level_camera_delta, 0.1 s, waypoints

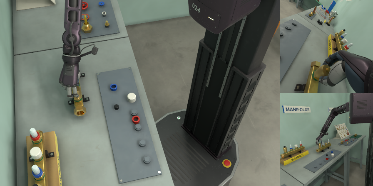R -230 1008 757, 0 100 0, -15 0 -99, 28, tips 10 17 104, 20 57 105, 4 58 105, -8 33 49, -18 34 45. Base. Camera 1123, 0 80 60, 100 0 0

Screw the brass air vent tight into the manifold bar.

R500500499499534501486t505519496i499492498m501493498r500500501l500500499 B500500500
